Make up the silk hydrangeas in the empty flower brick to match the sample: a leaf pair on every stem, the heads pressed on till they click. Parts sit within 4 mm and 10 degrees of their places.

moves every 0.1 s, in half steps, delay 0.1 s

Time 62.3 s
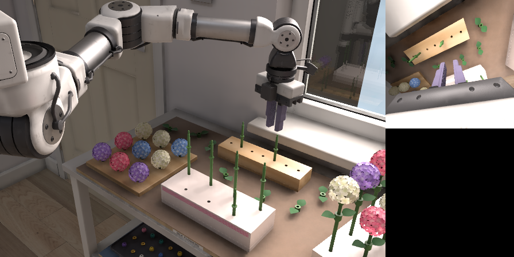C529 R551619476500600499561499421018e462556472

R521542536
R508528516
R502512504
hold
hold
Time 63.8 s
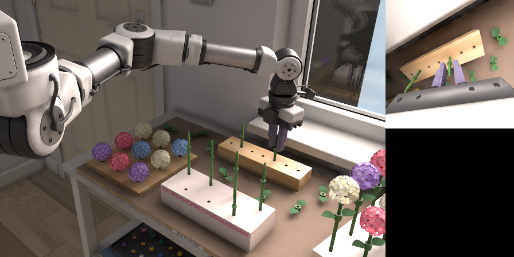C529 R554638481500600500561500421018e465566472

R500500500500500500482
hold
hold
hold
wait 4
R500478500
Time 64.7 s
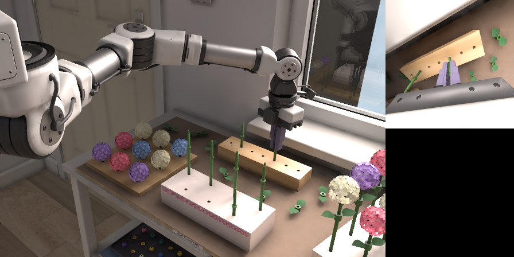C529 R554638481500600500561500421005e465566472

R500458500
R498442499
R493440492
R475448474
R456460452
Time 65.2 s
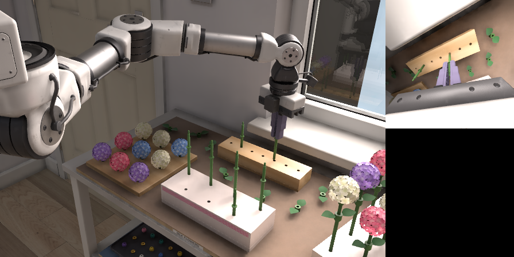C529 R553626480500600500561500421005e462559472

R438472436
R431478426
R426484422
R424484421
R425484419
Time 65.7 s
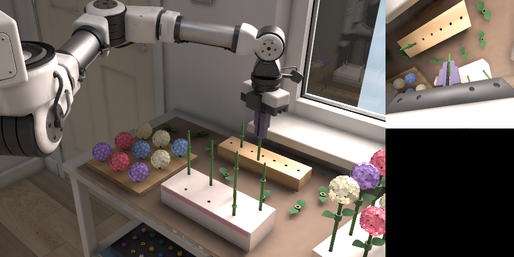C529 R536620462500600501561500421005e446552475

R425484419
R427484421
R426484422497500500500
R426488422
R431494426
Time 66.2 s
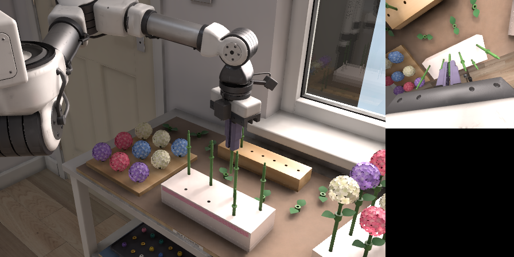C529 R517615442501600501561500421005e432547475

R451510446
R473524470
R491522488
R498510496
hold
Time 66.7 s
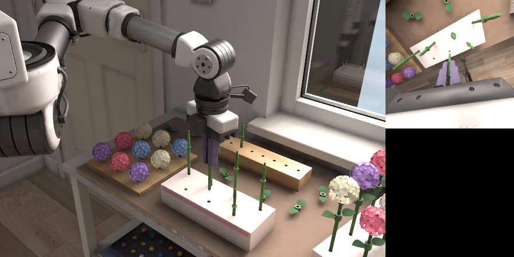C529 R508619432500600500561500421005e430547475

R500500500
hold
hold
hold
R499518502
R497536500
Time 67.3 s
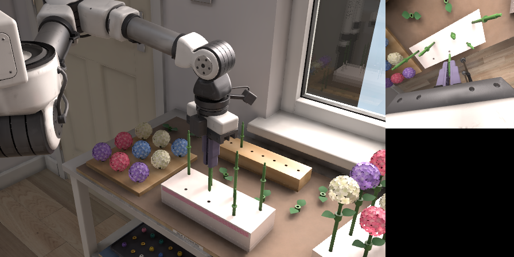C529 R508620433500600500561500421005e430548475

R497540500
R500530500
R500522500
R500516500
R500510500
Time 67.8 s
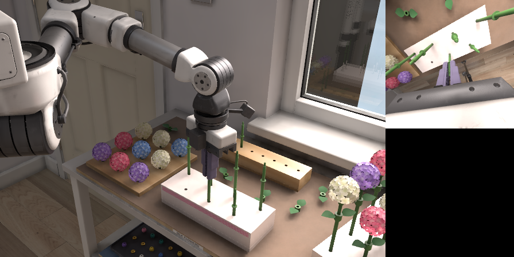C529 R508627433500600500561500421005e430552476

hold
hold
hold
R500518500
R500536500
R500544500
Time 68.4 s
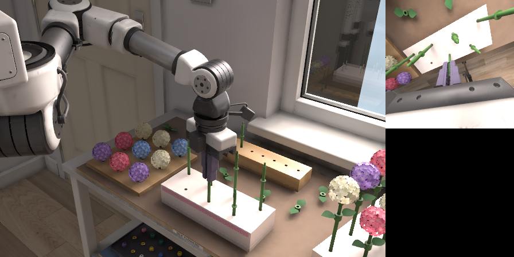C529 R508630433500600500561500421005e431554476

R498538499500500500513
R498524499
hold
hold
R500500500
